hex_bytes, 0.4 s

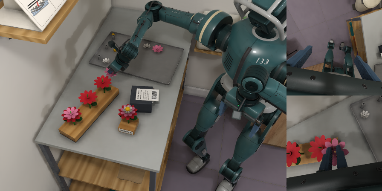R -162 1020 1035, -48 83 28, 49 -1 87, 12. L 307 797 561, 0 100 0, -69 0 73, 110. Base. Camera 1197, 0 76 65, 100 0 0

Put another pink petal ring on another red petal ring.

8BA3868347D580C831FFF800800800800800800000800800800
